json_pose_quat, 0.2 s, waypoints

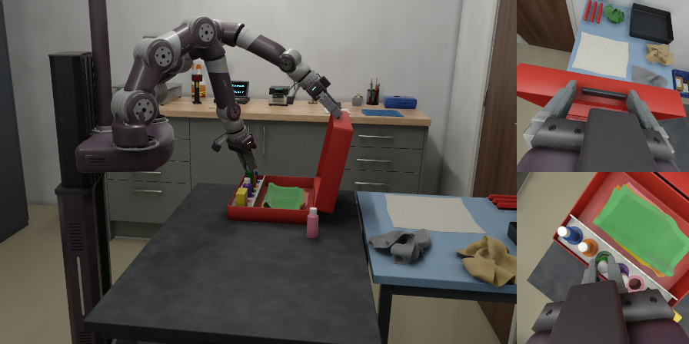R 412 56 125, 34 24 -91, 58 -82 0, 20. L 688 -38 335, 70 -16 -70, -23 -97 0, 94. Base. Camera 265 -1612 586, 10 96 -28, 99 -10 1
{"right": {"position": [0.412, 0.056, 0.125], "rotation": [0.064, -0.932, -0.295, -0.202], "gripper": 0.020}, "left": {"position": [0.688, -0.038, 0.335], "rotation": [0.043, 0.916, -0.106, 0.385], "gripper": 0.094}, "base": [0.000, 0.000, 0.000]}

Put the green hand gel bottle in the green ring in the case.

{"right": {"position": [0.412, 0.059, 0.123], "gripper": 0.016}}
